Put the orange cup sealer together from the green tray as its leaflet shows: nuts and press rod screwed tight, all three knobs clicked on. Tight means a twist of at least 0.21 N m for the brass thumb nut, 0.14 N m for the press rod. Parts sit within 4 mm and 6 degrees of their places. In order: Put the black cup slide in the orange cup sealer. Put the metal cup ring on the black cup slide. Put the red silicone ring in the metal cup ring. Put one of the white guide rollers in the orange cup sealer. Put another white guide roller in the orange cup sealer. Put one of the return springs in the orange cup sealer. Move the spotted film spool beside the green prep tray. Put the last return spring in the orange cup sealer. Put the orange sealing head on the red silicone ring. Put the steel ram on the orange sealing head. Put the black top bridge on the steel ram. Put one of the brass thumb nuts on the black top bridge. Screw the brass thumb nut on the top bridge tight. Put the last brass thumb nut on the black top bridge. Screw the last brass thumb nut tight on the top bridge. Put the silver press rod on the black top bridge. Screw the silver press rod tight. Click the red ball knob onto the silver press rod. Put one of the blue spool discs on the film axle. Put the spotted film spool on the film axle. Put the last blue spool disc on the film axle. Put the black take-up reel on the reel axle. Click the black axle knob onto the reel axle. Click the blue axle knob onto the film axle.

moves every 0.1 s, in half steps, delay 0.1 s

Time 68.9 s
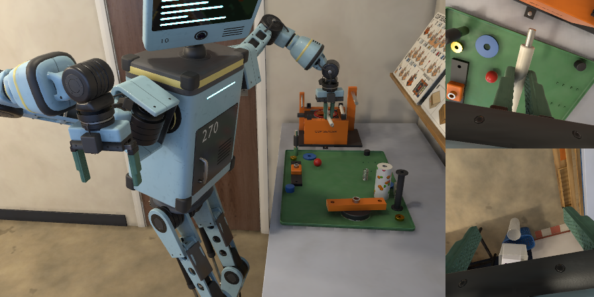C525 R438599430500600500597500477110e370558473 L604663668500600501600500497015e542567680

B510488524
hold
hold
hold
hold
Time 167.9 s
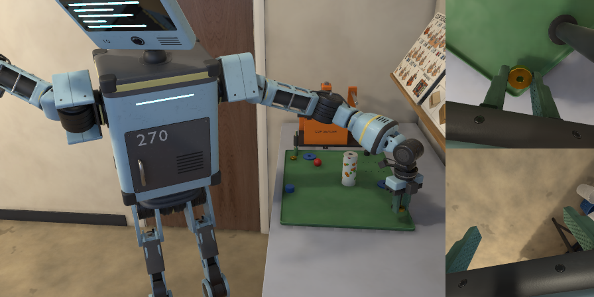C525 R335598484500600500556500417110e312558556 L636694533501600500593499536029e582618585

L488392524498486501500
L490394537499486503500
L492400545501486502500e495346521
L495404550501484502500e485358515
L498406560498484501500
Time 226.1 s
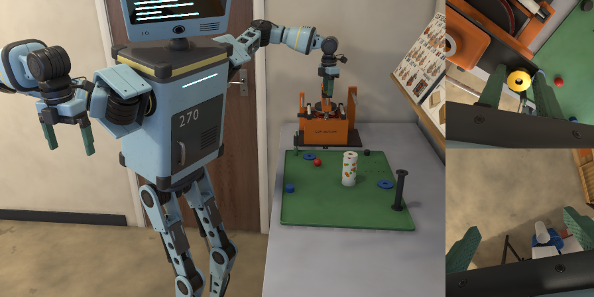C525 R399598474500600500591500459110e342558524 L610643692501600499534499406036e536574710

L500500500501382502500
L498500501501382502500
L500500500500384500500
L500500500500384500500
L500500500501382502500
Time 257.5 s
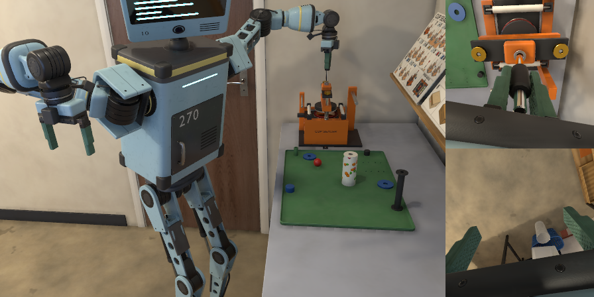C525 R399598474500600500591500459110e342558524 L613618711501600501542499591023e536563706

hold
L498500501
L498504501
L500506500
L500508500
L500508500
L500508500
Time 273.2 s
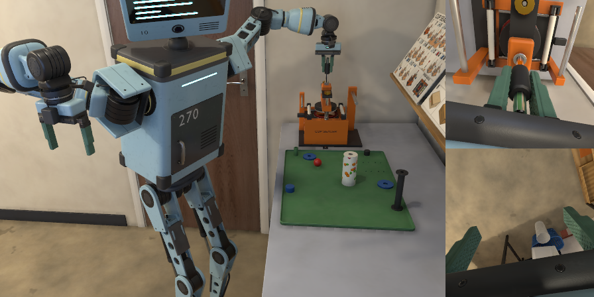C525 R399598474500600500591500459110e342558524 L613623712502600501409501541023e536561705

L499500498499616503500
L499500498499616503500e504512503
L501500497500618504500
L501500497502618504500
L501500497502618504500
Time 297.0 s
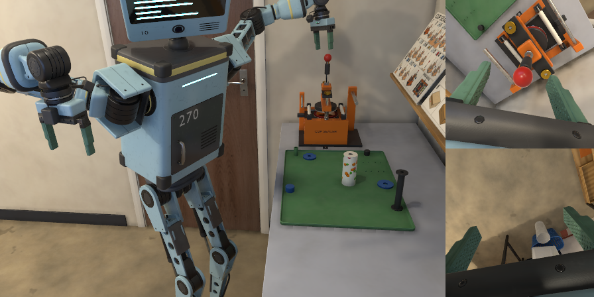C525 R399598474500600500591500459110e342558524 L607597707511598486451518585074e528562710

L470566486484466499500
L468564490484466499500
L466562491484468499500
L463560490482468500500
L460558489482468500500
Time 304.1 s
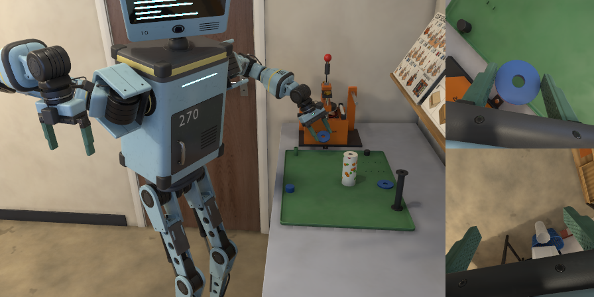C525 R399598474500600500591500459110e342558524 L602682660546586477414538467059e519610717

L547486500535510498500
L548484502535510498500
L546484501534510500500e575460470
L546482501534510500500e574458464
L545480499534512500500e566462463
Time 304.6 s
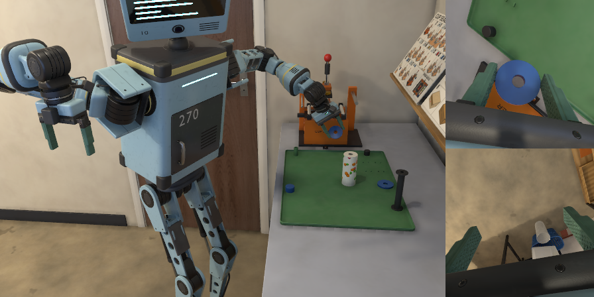C525 R399598474500600500591500459110e342558524 L615678660547588502412547490059e539602710

L545480499535512502500
L546472498530510502500
L547466495526506502500
L538470496517504502500
L525478496
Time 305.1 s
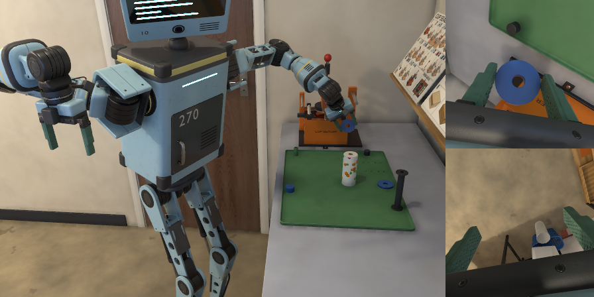C525 R399598474500600500591500459110e342558524 L628671659547585523412545512059e554594699

L513488500
hold
hold
hold
B504498505
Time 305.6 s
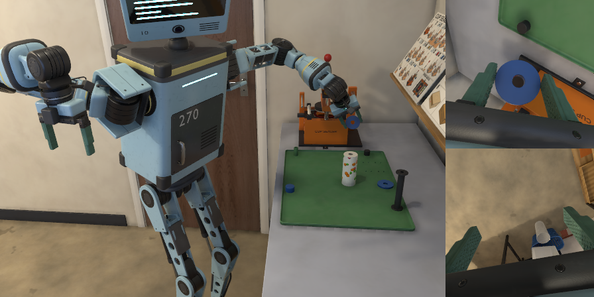C525 R399598474500600500591500459110e342558524 L632668659547585525412545514059e556593696

B514493518
L501500497 B528487536
B541482551
L504500491503500501500 B548480559
B548479559
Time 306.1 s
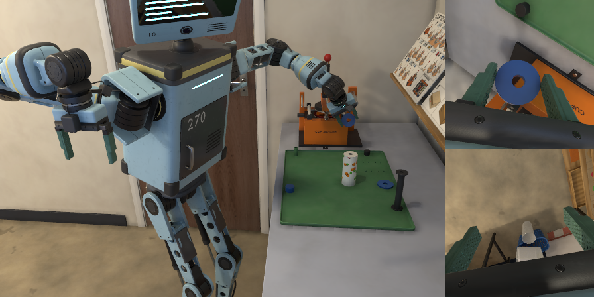C525 R420598456500600500595500470110e354558503 L629668667544585530411545503059e551593695

B541482552
B530487538
B515493520
hold
hold
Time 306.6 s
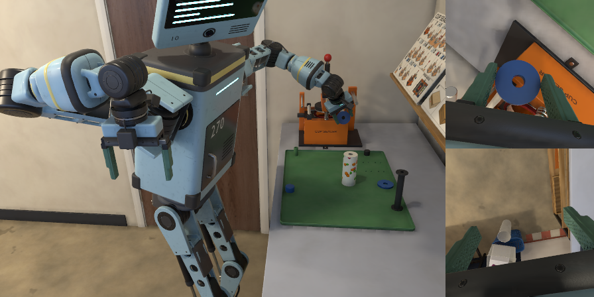C525 R450598435500600500599500484110e381558469 L626668675538585537411544490059e543593692

hold
hold
hold
hold
hold
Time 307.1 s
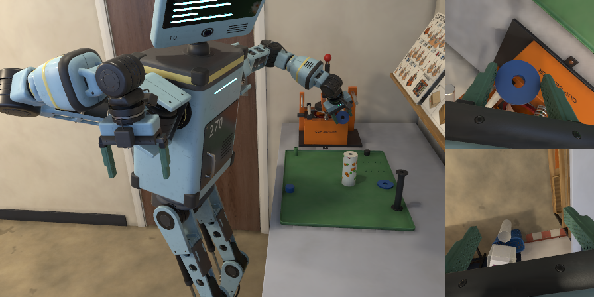C525 R449598436500600500599500484110e380558470 L625668675538585537411544491059e543593692

L500498500
L512492496503502501500
L523484492506502503500
L529476491514504506500
L534472491523508510500
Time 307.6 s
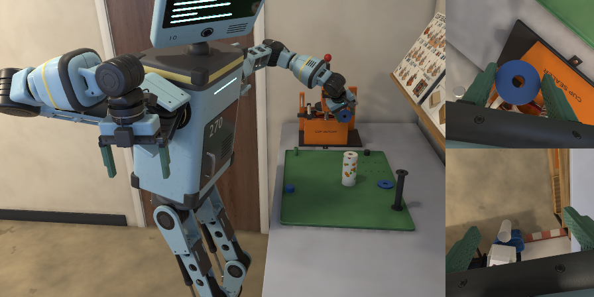C525 R449598437500600500599500484110e380558470 L628666674537584539410543493059e545593690

L533472494527510513500
L529474496529510512500
L529474499529508512500
L530474505525508514500
L527478517519506510500
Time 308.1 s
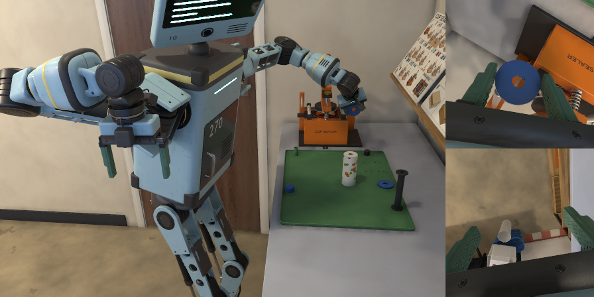C525 R449598437500600500599500484110e380558470 L637658673532576557406532511059e557589681

L523484531513504507500
L515492533
L508498528503500501500
L502500517
hold
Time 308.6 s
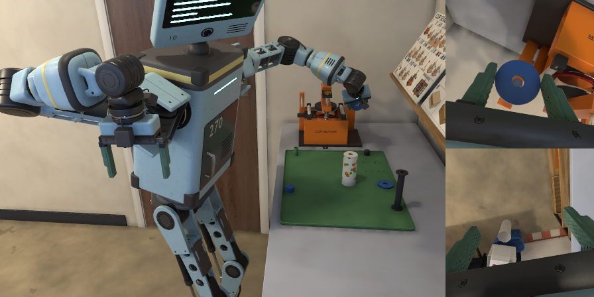C525 R449598437500600500599500484110e380558470 L641656680530572562405526515059e560588677

hold
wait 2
L501502502502500499500
L500504504504500498500e499514503
L501502506
L501502511
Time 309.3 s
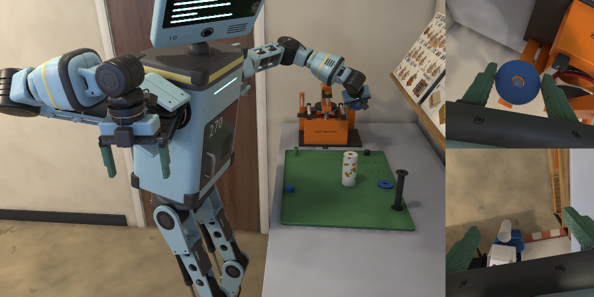C525 R449598436500600500599500484110e381558470 L641656681530571563405527516059e560590678

L503498510
L500500509
L500500509
L503500510
L502500508
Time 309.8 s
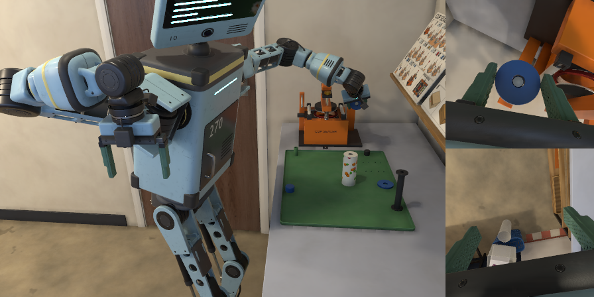C525 R449598436500600500599500484110e380558470 L642656683531571563405527516059e559590679

hold
hold
hold
L502500512
L504500529
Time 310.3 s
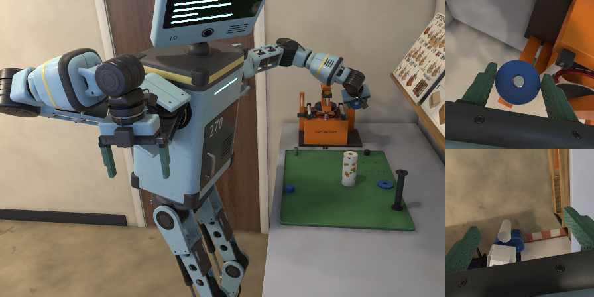C525 R449598437500600500599500484110e380558470 L642656684531571563405527516059e559591679

L508500550
L512500566
L512502575
L513500577
L513500577
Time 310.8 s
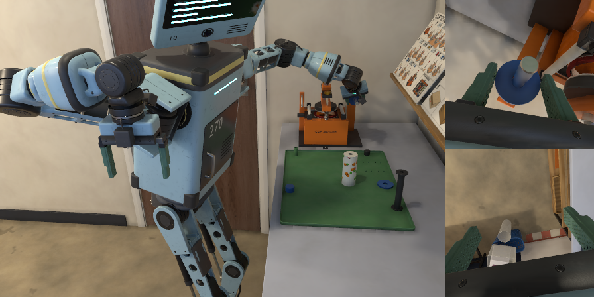C525 R449598437500600500599500484110e380558470 L645656701530571563405527515059e557592681

L512500575
L512500570
L510502562
L508500545
L506500529
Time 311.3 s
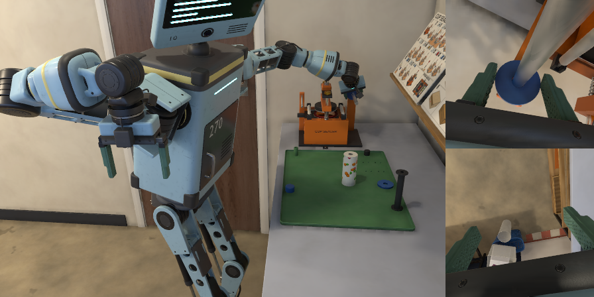C525 R449598436500600500599500484110e380558470 L648656719531571563405527516059e558594680

L505500513
L501500502
hold
hold
hold
hold
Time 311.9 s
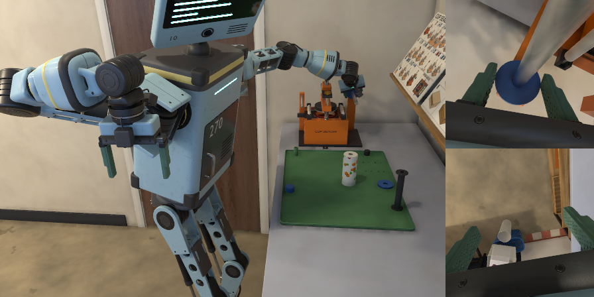C525 R449598437500600500599500484110e380558470 L648656722531571564405527516059e558594680

hold
L502502499
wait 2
L502502499500500500511
L501498497
L494488489
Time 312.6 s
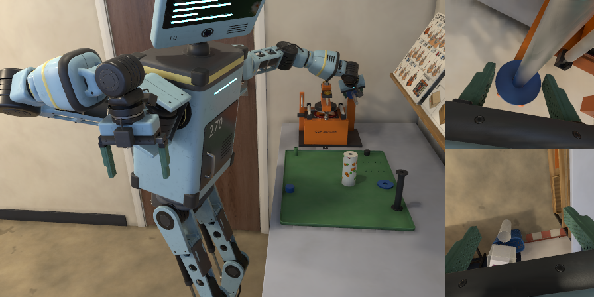C525 R449598437500600500599500484110e380558470 L648656722531571564405527516070e559594679

L489474479497500499500
L479460457493500499500e471478527
L469454437486498499496
L465460426474498498500
L464472424467498497500
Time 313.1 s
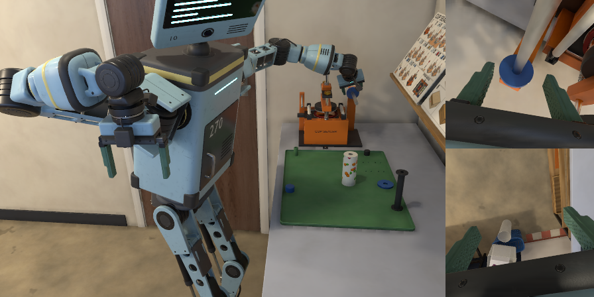C525 R449598436500600500599500484110e380558470 L643647710531575558405529513066e552591685

L464482422463496499500
L463490420462496500500
L463496416462496500500
L460502415462496500500
L461506417462496500500
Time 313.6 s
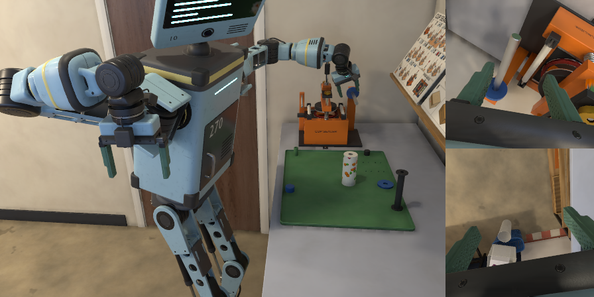C525 R449598437500600500599500484110e381558470 L633644688532590530406533500066e542591692

L461512417462494502500
L462516414462494502500
L463516416462496502500
L461518417461496503500
L461522417461496503500
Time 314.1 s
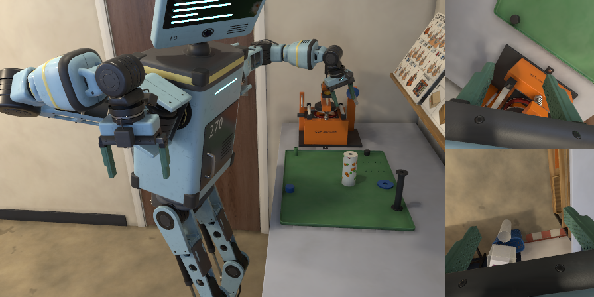C525 R449598436500600500599500484110e381558470 L622647666530595499406530485066e535593696

L462524418461496503500
Re499500498 L462524418461496503500e477516508
L463526418462494504500
L468524417462496504500
L469530419463496506500
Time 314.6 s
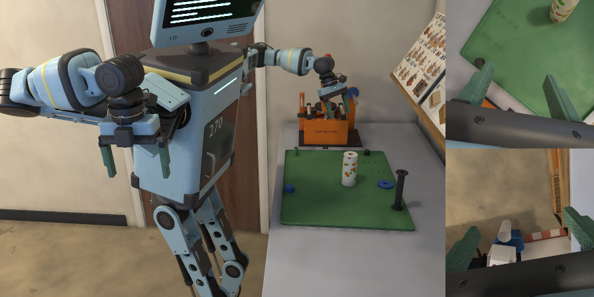C525 R449598437500600500599500484110e380558470 L612653643529590467406520472066e530596698

L473532419463496506500
L480536420462498504500
L488540421463498506500
L496544428469498505500
L504548435477498503500
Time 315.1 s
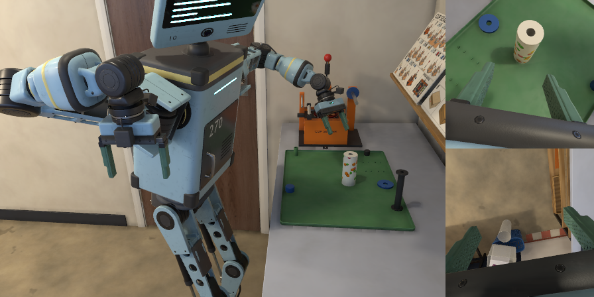C525 R449598437500600500599500484110e380558470 L607662621525575439406504466066e532596697

L507542453
L507530471
L504514486
hold
hold
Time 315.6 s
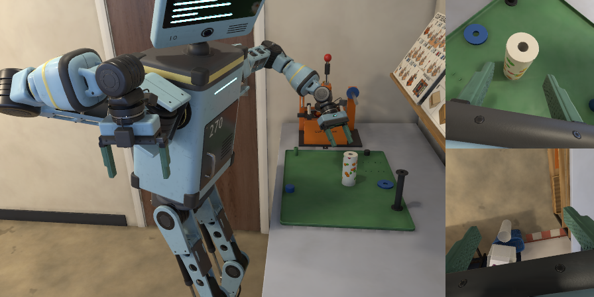C525 R449598436500600500599500484110e380558470 L608670612525571434406500465066e543595692

hold
hold
L503510494
L507520483
L512532471e534508478
L516542462
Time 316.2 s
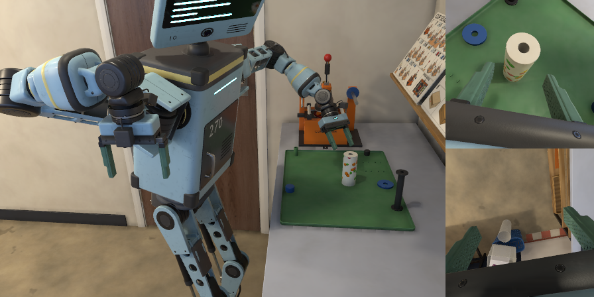C525 R449598437500600500599500484110e380558470 L609673610525571434406500465066e545595690

L516548458498498501500
L518544457
L514540466500500500500
L510532472
L509522479
